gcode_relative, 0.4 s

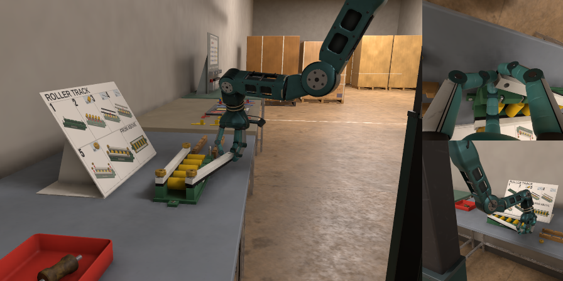R 435 -190 37, 9 22 -97, 31 92 24, 7, tips 0 -1 145, 16 9 153, -15 9 152. Base. Camera 443 895 349, 5 -97 -23, -100 -5 0

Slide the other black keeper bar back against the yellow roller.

G91 G1 X0.6 Y-0.5 Z3.0 A-0.3 B0.7 C0.0 S4.9
M100 (thumb) 0.0 -3.5 3.1
M100 (middle) 0.9 0.5 0.0
